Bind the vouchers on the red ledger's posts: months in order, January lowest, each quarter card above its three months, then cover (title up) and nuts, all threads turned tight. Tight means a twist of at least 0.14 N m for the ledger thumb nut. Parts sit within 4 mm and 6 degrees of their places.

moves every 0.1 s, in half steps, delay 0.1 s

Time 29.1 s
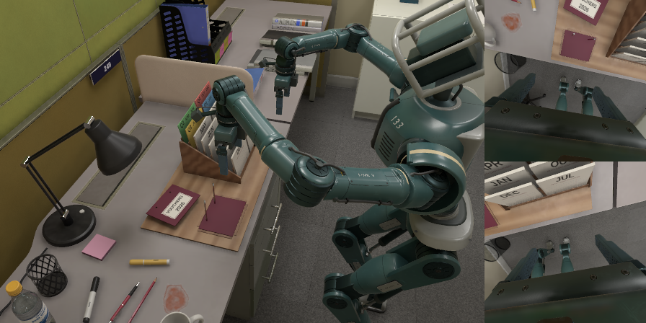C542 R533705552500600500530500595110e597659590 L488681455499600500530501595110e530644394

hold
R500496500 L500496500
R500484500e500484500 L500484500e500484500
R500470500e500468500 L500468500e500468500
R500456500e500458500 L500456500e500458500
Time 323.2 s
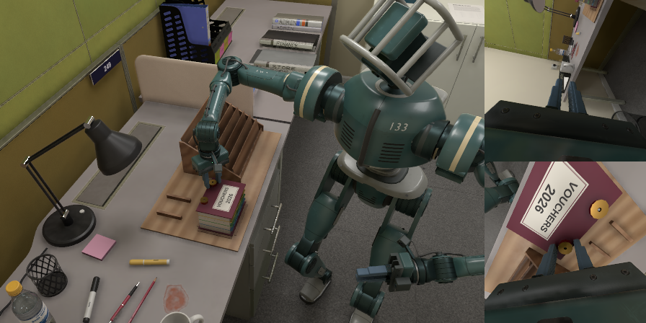C542 R471737485501600500424501436033e486672558 L568730393400508499508600499013e686686382

R500500500499388502500
R500500500500388500500
R500500500500388500500
R500500500500388500500
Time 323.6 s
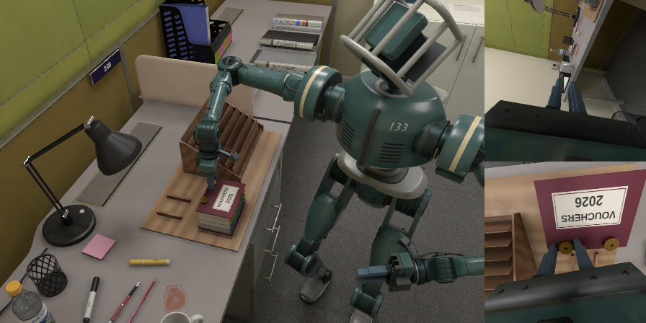C542 R471737485501600501496501400033e486672558 L568730393400508499508600499013e686686382

R500500500500388500500
R500500500500388500500
R500500500500394500500
R500500500500422500500
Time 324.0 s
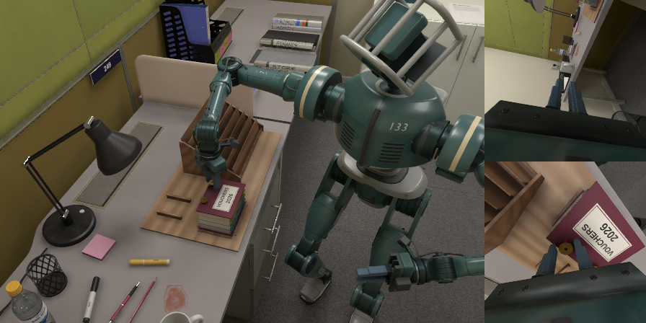C542 R471737485501600501571500429033e486672557 L568730393400508499508600499013e686686382

R500500500498458499467
R500500500498492499500
R499500502500522500500
R500500500500562500500
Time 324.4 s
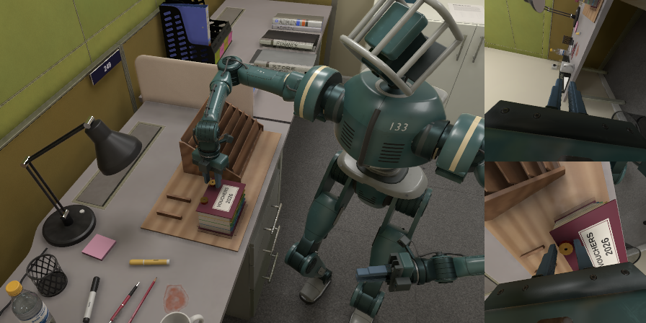C542 R471737485501600500585499448033e486672558 L568730393400508499508600499013e686686382

R500500500500594500500
R497500501502610501500
R497500501502612501500
R497500501502612501500
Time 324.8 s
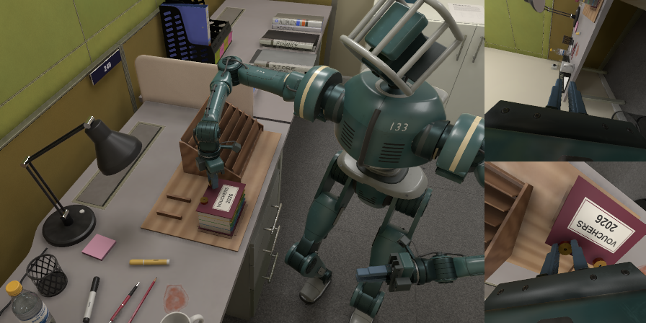C542 R471737485501600500534500406023e486672558 L568730393400508499508600499013e686686382

R497500501502612501500
R497500503502614501500
R497500503501612498500
R497500503501612498500
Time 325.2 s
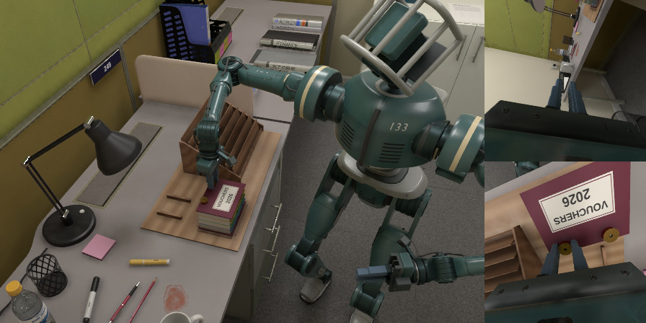C542 R471737485501600500453500412023e486672558 L568730393400508499508600499013e686686382

R498500504503614499500
R498500504503614499500
R498500504503612499500
R498500504503612499500
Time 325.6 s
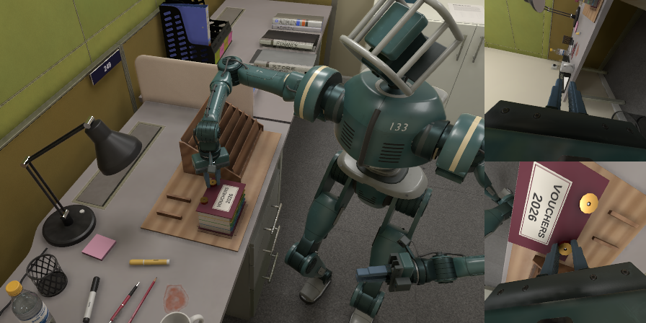C542 R471737485501600500403500475023e486672558 L568730393400508499508600499013e686686382

R498500504503614499500
R500500504503614499500
R500500504501614498500
R500500504501612498500
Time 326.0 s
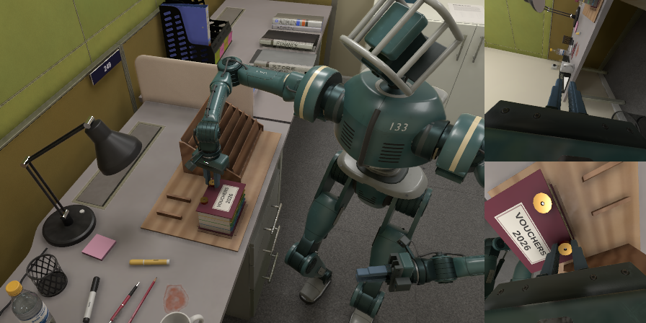C542 R471737485500600500416500555023e486672558 L568730393400508499508600499013e686686382

R500500504501612498500
R500500504501612498500
R501500503501614498500
R501500503501614498500
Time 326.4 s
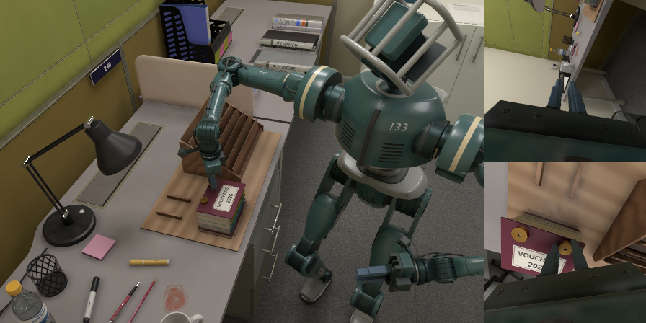C542 R470737485500600500484500599023e486672558 L568730393400508499508600499013e686686382

R501500503501612498500
R501500503501612498500
R501500503501612498500
R501500503501612498500
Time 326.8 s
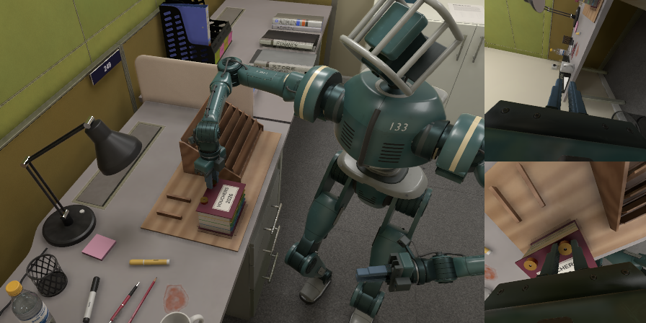C542 R471737485500600501562499579023e486673558 L568730393400508499508600499013e686686382

R501500503501608498500
R499500502500578500500
R500500500500544500500
R500500500500520500500
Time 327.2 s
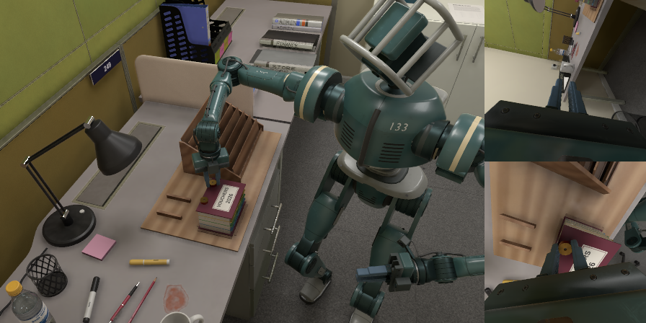C542 R471737485500600500597499524023e486672558 L568730393400508499508600499013e686686382

hold
hold
R499500502500472500510
R499500502500442500500
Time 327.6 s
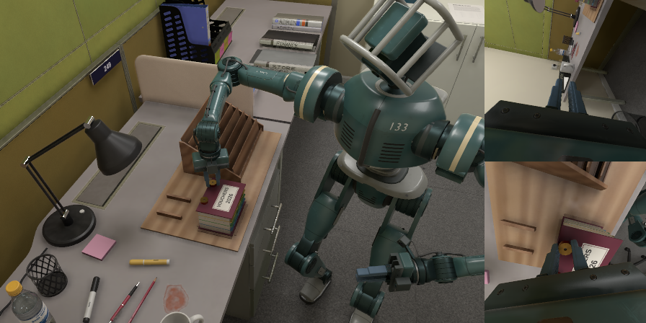C542 R471737485500600500598499521023e486672558 L568730393400508499508600499013e686686382

R500500500500416500500
R501500498500400500500
R500500500500390500500
R500500500500388500500
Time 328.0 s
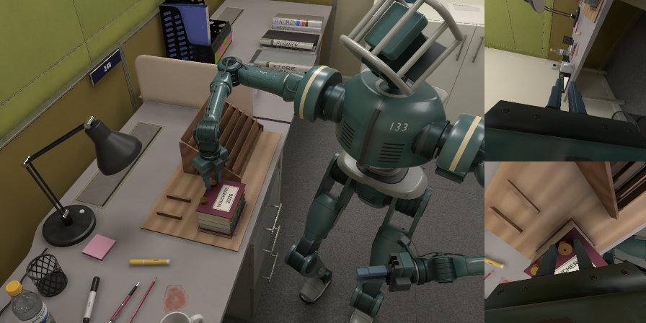C542 R471737485500600501565499576033e486672558 L568730393400508499508600499013e686686382

R500500500500388500500
R500500500500388500500
R500500500500388500500
R500500500500388500500
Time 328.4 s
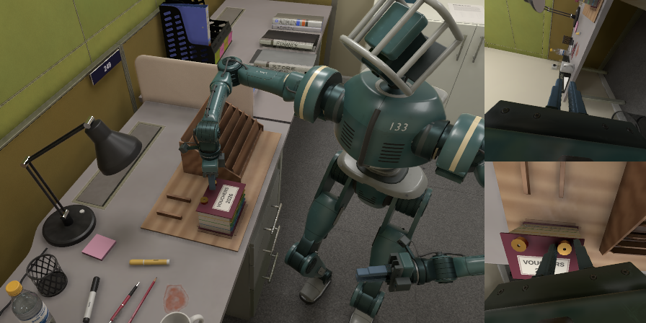C542 R471737485500600501487499599033e486672558 L568730393400508499508600499013e686686382

R500500500500388500500
R500500500500390500500
R500500500500388500500
R500500500500388500500
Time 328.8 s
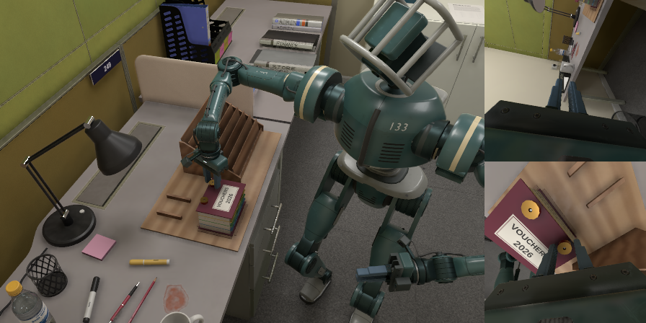C542 R471737485501600501418500558033e486672558 L568730393400508499508600499013e686686382

R500500500500388500500
R500500500500388500500
R500500500500390500500
R500500500500390500500
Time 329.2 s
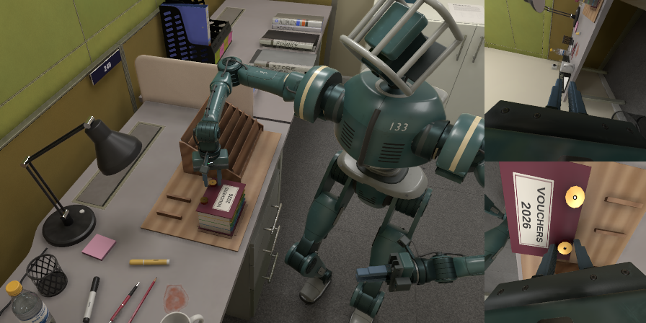C542 R471737485501600501402501479033e486672558 L568730393400508499508600499013e686686382

R500500500500406500500
R500500500500432500467
R500500500500484500500
R500500500500536500500
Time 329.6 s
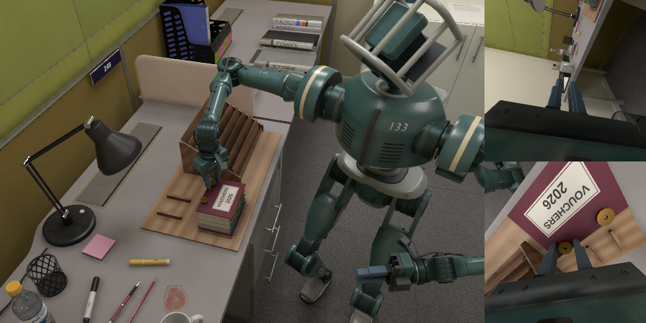C542 R471737485501600501431501428027e486673558 L568730393400508499508600499013e686686382

R499500502500578500500
R499500502500602500500
R499500502500610500500
R500502500500612500500
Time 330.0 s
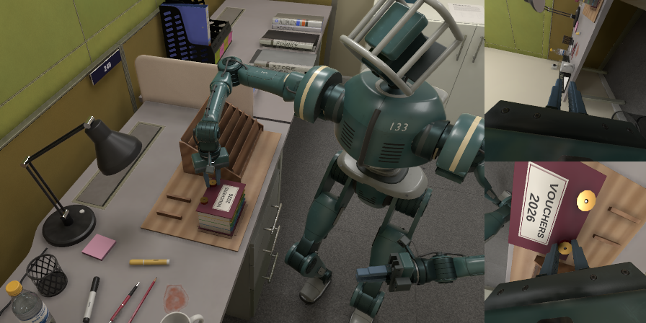C542 R471737485501600500402501480025e486672558 L568730393400508499508600499013e686686382

R500502500500612500500
R499502502501612498500
R499502502501612498500
R497502501500610500500
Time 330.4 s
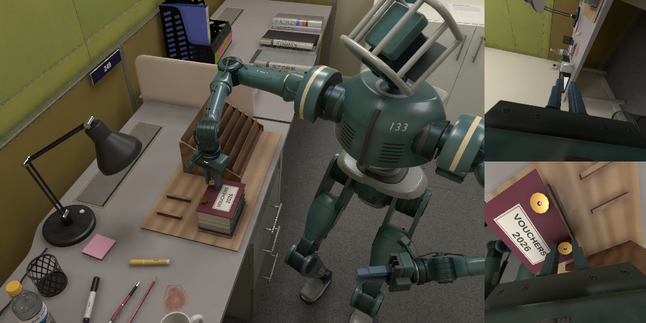C542 R471737485501600500419501559025e487672558 L568730393400508499508600499013e686686382

R497502501500590500500
R497502501500570500500
R497500501500560500500
R497500501500558500500
